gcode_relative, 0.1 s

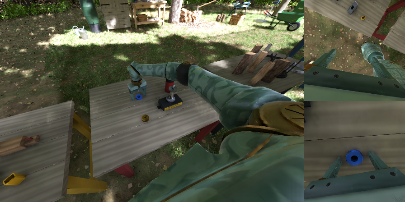R 617 -248 14, -1 1 -100, 3 100 1, 83. L 332 482 446, 0 0 -100, 0 -100 0, 110. Base. Head -34 49. Camera 155 -44 532, 54 -37 -75, -56 -83 0

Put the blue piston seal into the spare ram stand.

T1 G91 G1 X-0.3 Y0.5 Z0.4 A0.0 B0.0 C-0.3 S42.5
